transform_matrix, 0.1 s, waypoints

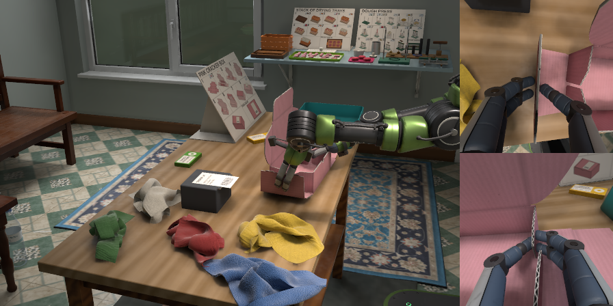R 523 -144 819, 88 -13 -45, -16 -99 -2, 0, tips 0 -9 144, 12 5 144, -12 4 145. L 561 145 843, 31 -17 -94, -23 -97 10, 8, tips 0 14 146, 12 -11 147, -12 -11 147. Base. Camera 409 1473 1466, 21 -91 -37, -98 -22 -2
right matrix: 0.446 -0.158 0.881 0.523 -0.089 -0.987 -0.132 -0.144 0.891 -0.019 -0.454 0.819; gripper: 0.000; thumb: 0.000 -0.009 0.144; index: 0.012 0.005 0.144; middle: -0.012 0.004 0.145
left matrix: 0.922 -0.232 0.310 0.561 -0.187 -0.968 -0.167 0.145 0.338 0.096 -0.936 0.843; gripper: 0.008; thumb: 0.000 0.014 0.146; index: 0.012 -0.011 0.147; middle: -0.012 -0.011 0.147
base: 0.000 0.000 0.000

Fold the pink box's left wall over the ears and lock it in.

right matrix: 0.448 -0.172 0.878 0.524 -0.076 -0.985 -0.154 -0.141 0.891 0.002 -0.454 0.809; thumb: 0.000 0.021 0.125; index: 0.012 -0.020 0.132; middle: -0.012 -0.016 0.133
left matrix: 0.923 -0.232 0.306 0.561 -0.187 -0.968 -0.168 0.145 0.335 0.098 -0.937 0.843; gripper: 0.000; thumb: 0.000 0.008 0.146; index: 0.012 -0.004 0.147; middle: -0.012 -0.005 0.147
base: 0.000 0.000 -0.001
